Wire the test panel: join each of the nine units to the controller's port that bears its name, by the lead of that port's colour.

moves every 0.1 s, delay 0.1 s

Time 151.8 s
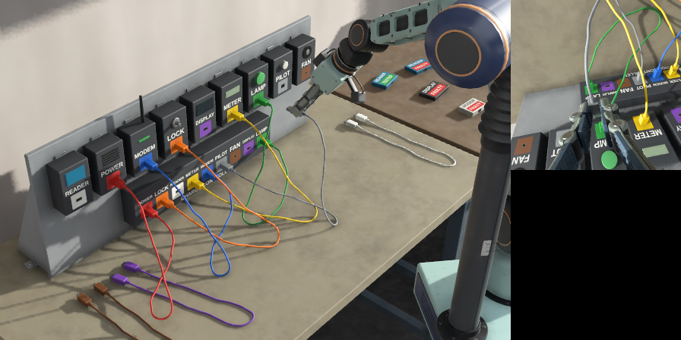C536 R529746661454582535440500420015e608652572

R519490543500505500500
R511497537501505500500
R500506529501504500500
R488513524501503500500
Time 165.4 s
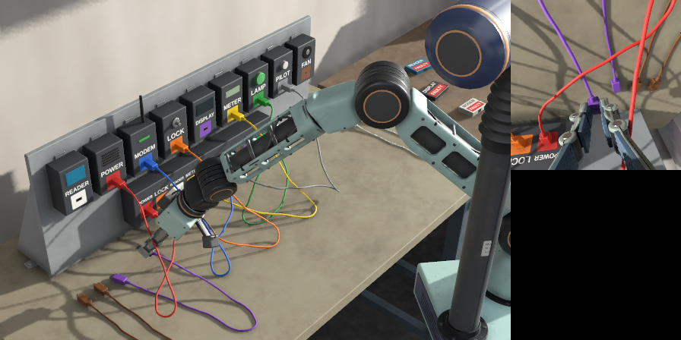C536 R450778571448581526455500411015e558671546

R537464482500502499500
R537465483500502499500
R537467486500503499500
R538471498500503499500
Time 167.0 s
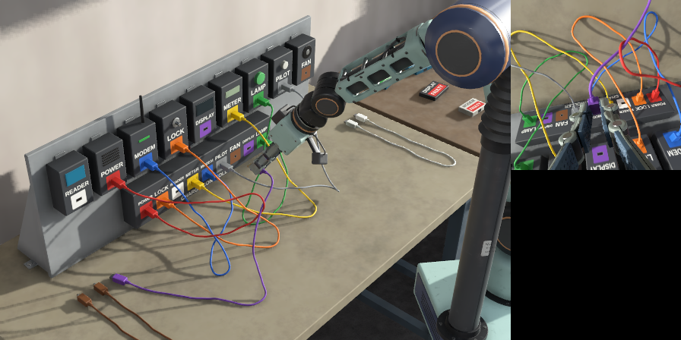C536 R507755615454582534440500420015e601647554

R531500545500503499500
R530500545500503500500
R530499546501503500500
R527501546501504500500e513506525
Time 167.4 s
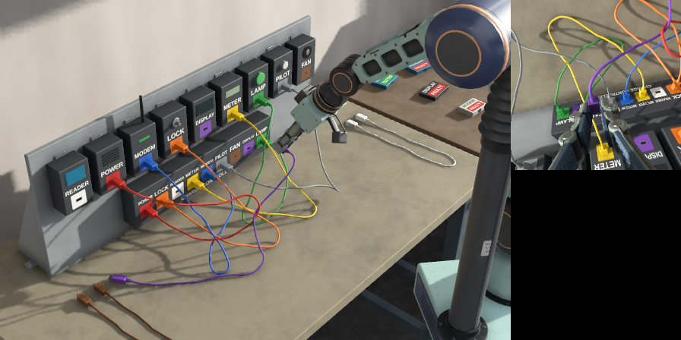C536 R519755635456582536436500423015e606648563

R522506546500504500500e509509529
R508516544e496514533
R492525539501501500500e485520536
R480532533501501500500e476525534
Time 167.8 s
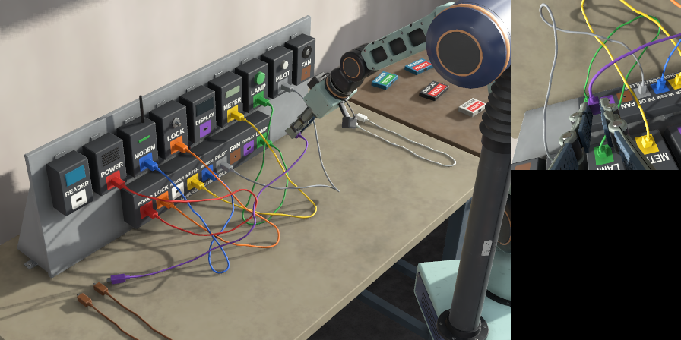C536 R523762654457582538434499425015e606655578

R474533528e471527530
R473529519e471524522
R475523510e474518513
R477516499e477512503
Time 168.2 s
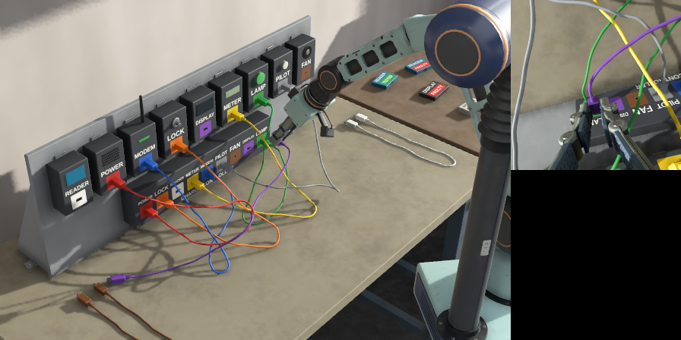C536 R512775663457582538433499426015e594665588

R479512492e479507497
R484512494e483507499
R490514500e488509504
R495511502e494507504
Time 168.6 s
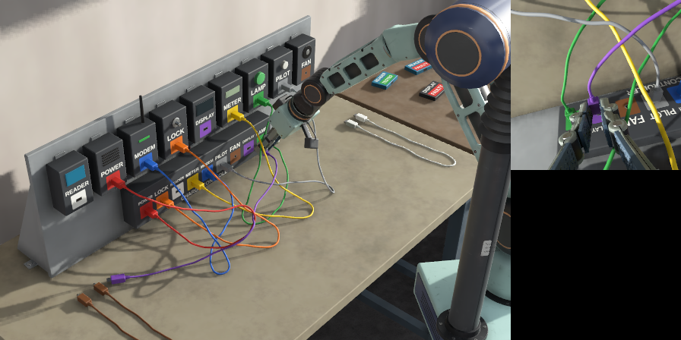C536 R505781661458582538433500426015e587669588

Re498503501
hold
hold
hold
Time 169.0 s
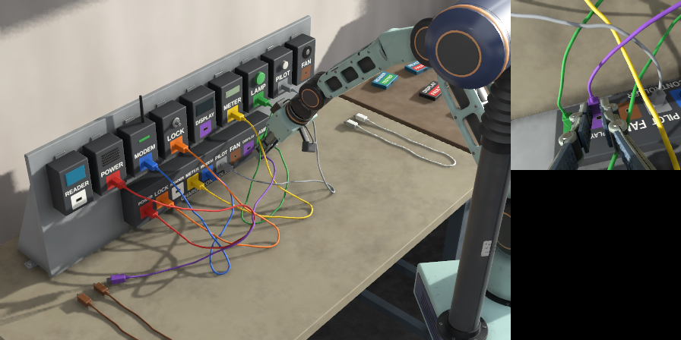C536 R504782661457582538433500426015e586670589

R499500502
R498500503
R496500503
R496500504
R496500504
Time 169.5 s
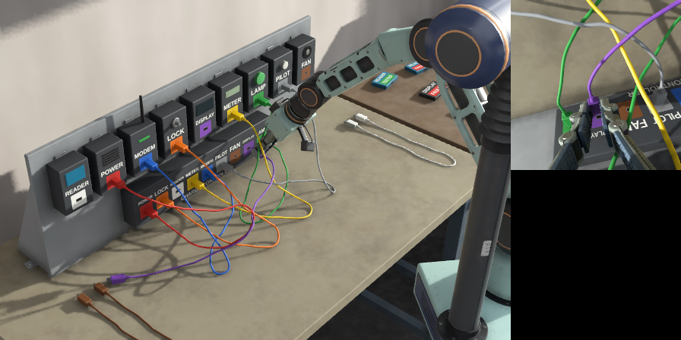C536 R503782663457582538433500426015e586671590

R496500504
R495499504
R495499504
R495500505
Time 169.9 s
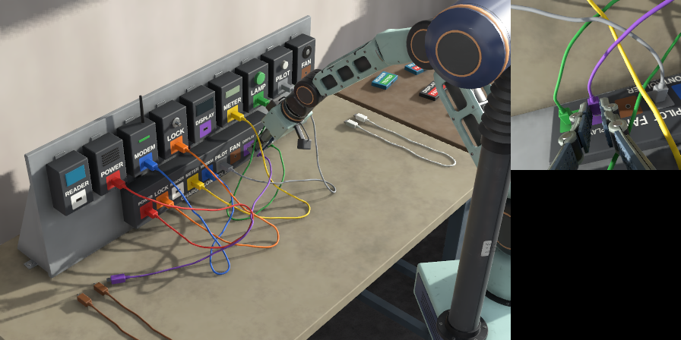C536 R502781664458582538433500426015e585672590

R494500506
R493500507
R491501509
R490501510
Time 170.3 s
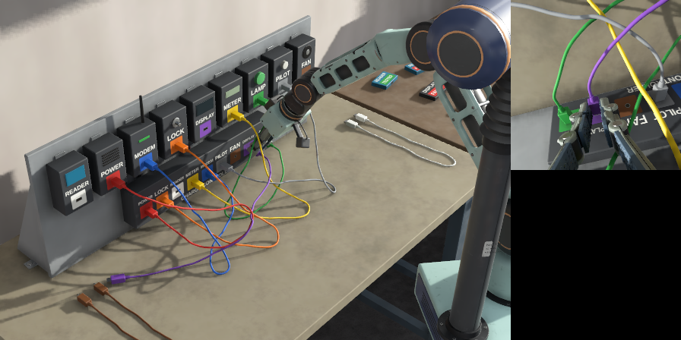C536 R501781664458583537433500426015e584673591

R489501511
R487501513
R486501514
R487501513
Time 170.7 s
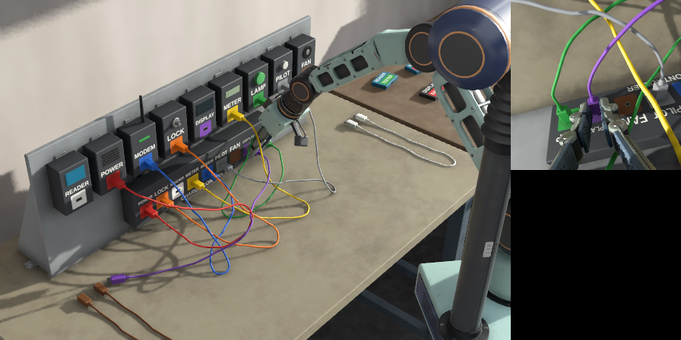C536 R500781665459584537433500426015e584674592

R485501515
R483501516
R498504502500500500500
hold
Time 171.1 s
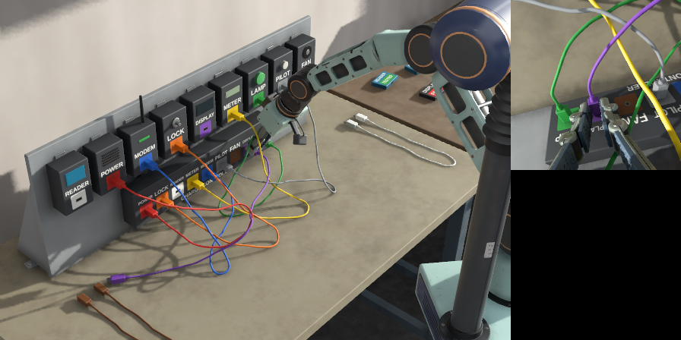C536 R500781665460584536433500426015e584674592

hold
R497504503
hold
hold
R500504501
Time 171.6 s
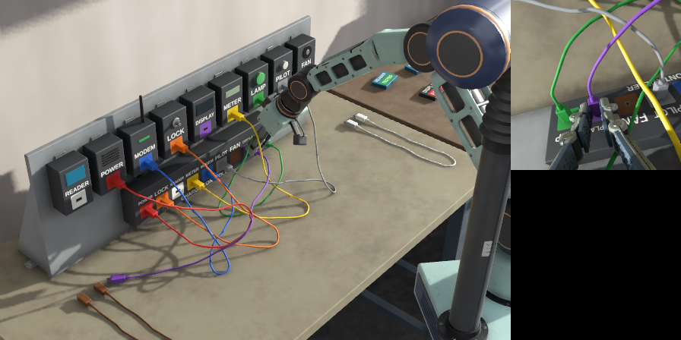C536 R500781665460584536433500426015e584674592

R502504499
R502504498
hold
hold
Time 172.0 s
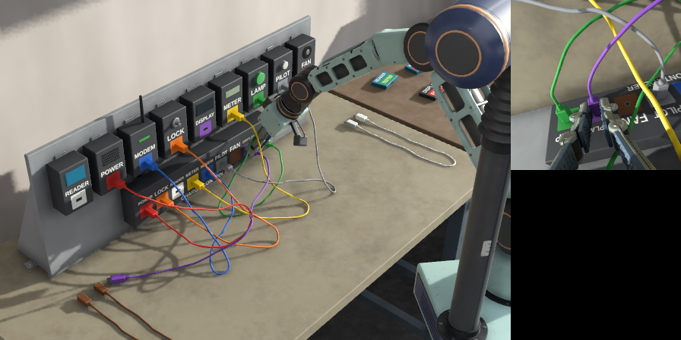C536 R500781665459583537433500426015e584674591

R500500500500500500500
hold
hold
hold
R500500500500500500517
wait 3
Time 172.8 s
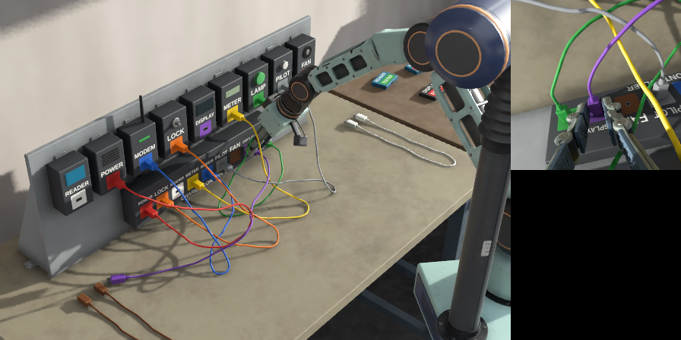C536 R500781665459583537433500426032e584674591

hold
hold
R502498498
R507493494499500499500
R513484488499499499500
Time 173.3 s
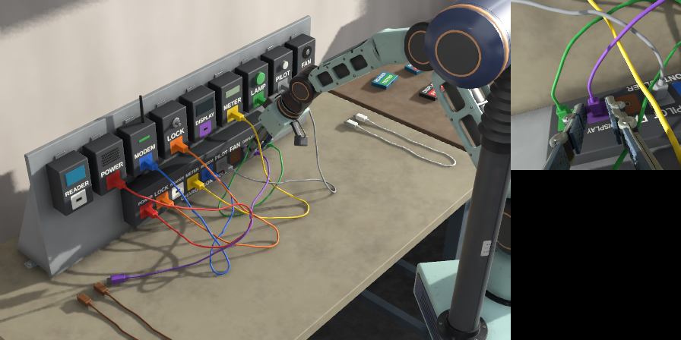C536 R502780664460584536433500426032e585672591

R520475482500497500500
R524470478500495500500
R526468475500494500500
R527467474500494500500
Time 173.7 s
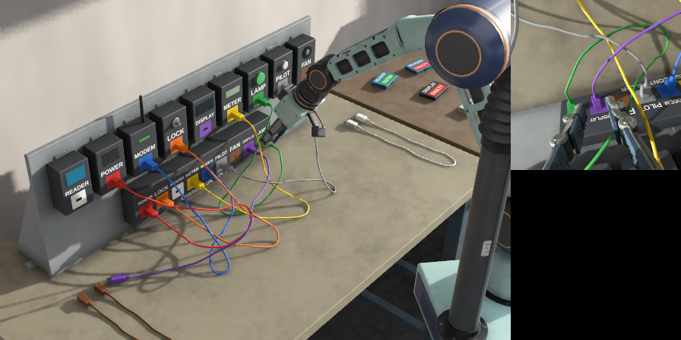C536 R511768655457584534438500422032e598661584

R527466472499493500500
R521470470499492499500
R509476468499491499500
R494484464499489500500
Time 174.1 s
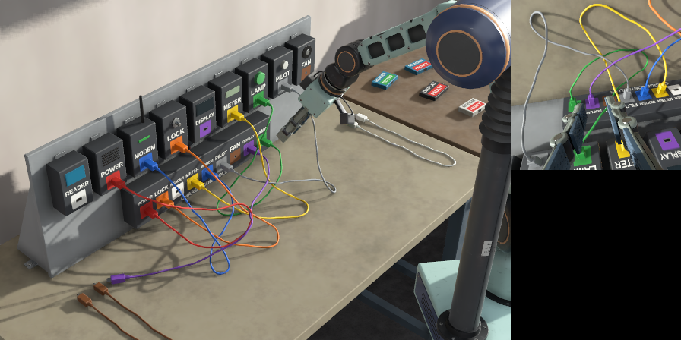C536 R520754642454584529447500415032e612652573

R480494461499487500500
R470501461500487500500
R465504461500487500500
R464504462500487501500
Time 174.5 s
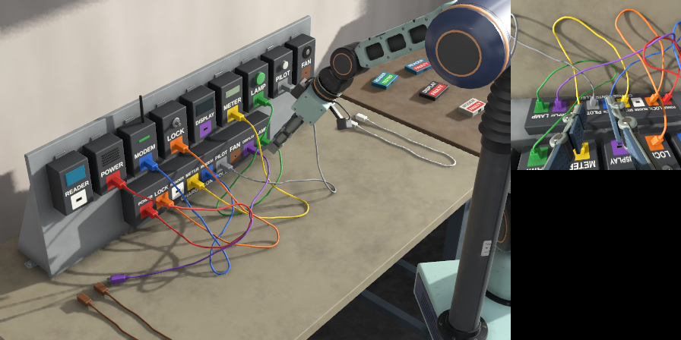C536 R509753625449584520464500407032e611651571

R465504463500488501500
R466505463499488501500
R466504463499487500500
R466504463500487500500
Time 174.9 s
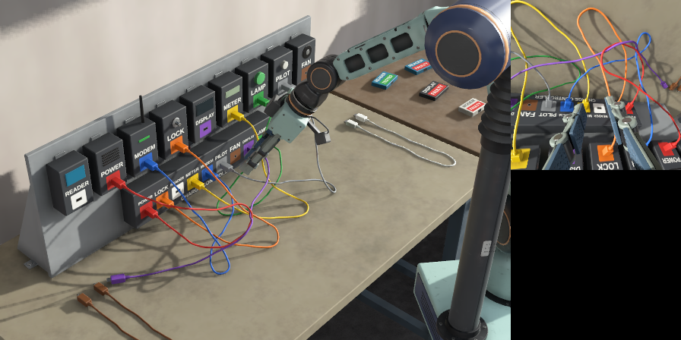C536 R494755608446583509483500401032e604654574

R466504463500488501500
R466504462500488501500
R466505462500487501500
R466504463500488501500
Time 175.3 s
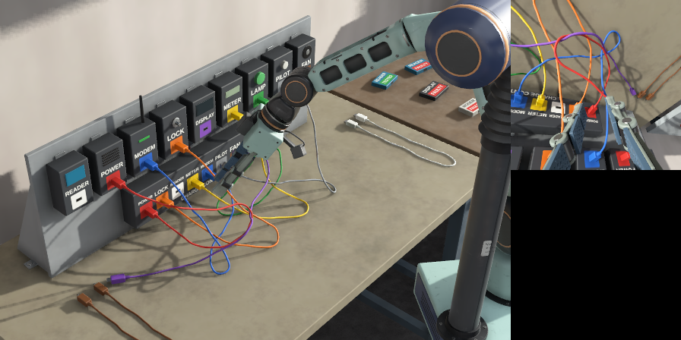C536 R478758589444583498504500400032e595658577

R468504466500489501500
R472503470500490501500
R481503479500493501500
R488501486500495500500
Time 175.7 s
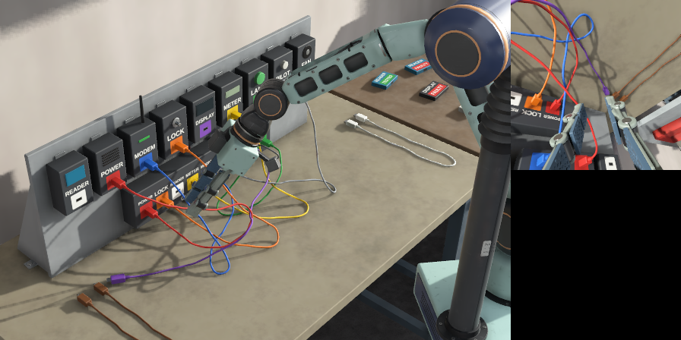C536 R468759578444583491516500401032e586662578

R495500494
hold
hold
hold
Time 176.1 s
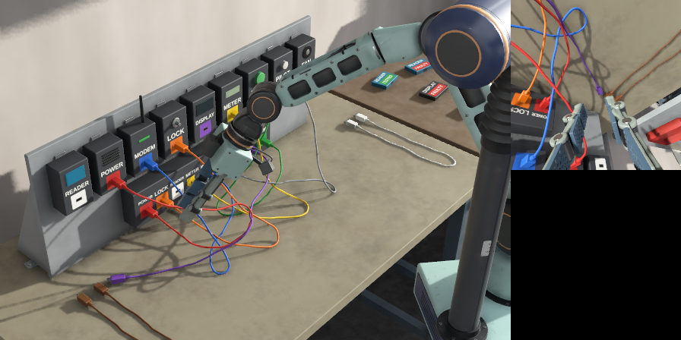C536 R467759577445583490518500402032e585663579

R494505502500498501475
R488510505500495501500
R483513505499493501500
R481515503499494501500
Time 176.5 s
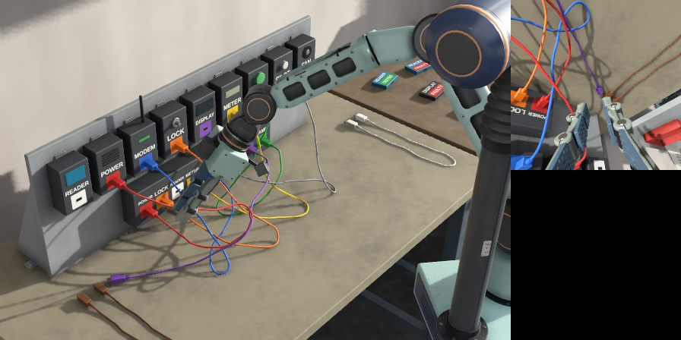C536 R462763578445582486525500403010e581669584

R477520499500496501500
R473525495
R469528492
R466530491
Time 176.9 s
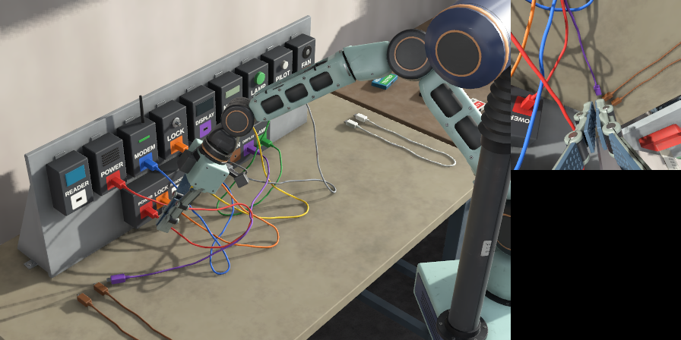C536 R451773576445582483528500404004e570680586

R465531490
R467531491
R469529492
R474527493
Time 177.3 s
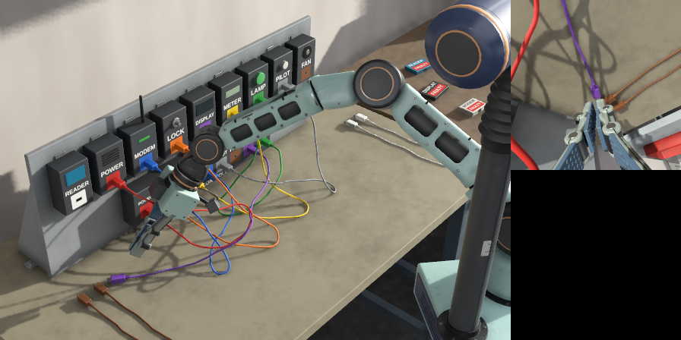C536 R435788571445582483528499404004e556694582

R483521495
R491516498
R497508500
R499503500500501501528
